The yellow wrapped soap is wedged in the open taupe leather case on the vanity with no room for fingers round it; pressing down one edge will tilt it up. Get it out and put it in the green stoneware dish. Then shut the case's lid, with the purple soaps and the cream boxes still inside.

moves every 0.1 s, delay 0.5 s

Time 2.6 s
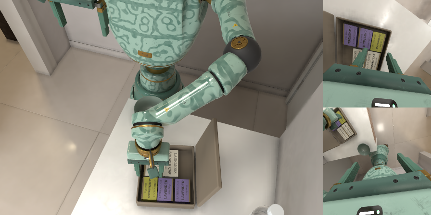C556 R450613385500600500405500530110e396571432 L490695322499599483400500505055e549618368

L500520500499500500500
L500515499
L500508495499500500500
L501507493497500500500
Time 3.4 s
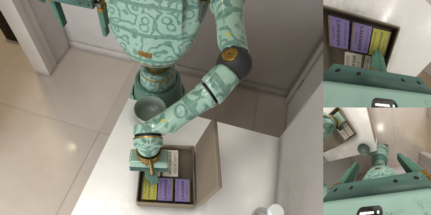C556 R450612386500600500405500530110e396571432 L490710323500598482400500504000e545627369

L502508506482500500500
L502509505482500500500
L501507503483500500500e504517502
L501506499486500500500
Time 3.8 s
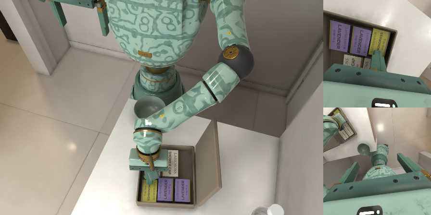C556 R450613385500600500405500530110e396571432 L490710322499594466400500504000e548624368

L500505493493500500500
L500504487
L500501485
L500498487
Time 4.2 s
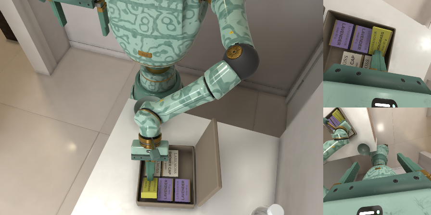C556 R450613385500600500405500530110e396571432 L490711324498580441400500503000e550627369

L500492496
L500486502500501500540
L500482497502500501540
L500481488504500500540
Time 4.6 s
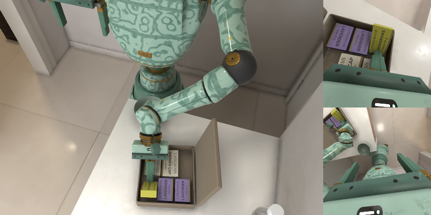C556 R450613385500600500405500530110e396571432 L490712320498574433400500503000e549630369

L499481483505500500528e498484499
L498483483504500500500
L499489488503500500500
L500496494
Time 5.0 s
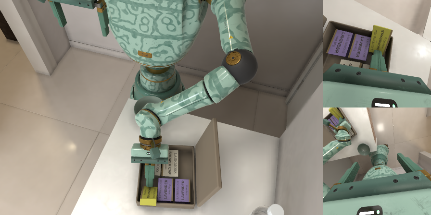C556 R450613385500600500405500530110e396571432 L490708319498575434400500504028e550627369

hold
hold
hold
hold
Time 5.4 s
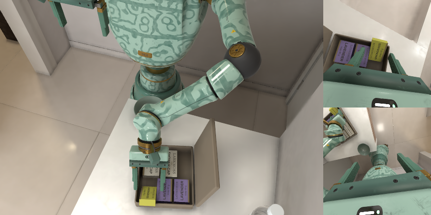C556 R450613385500600500405500530110e396571432 L490701312498579438400500504068e549622369

L500504496499500500500
L499509491498500500497
L498511489497501500500
L498509491497501500500
L500505495
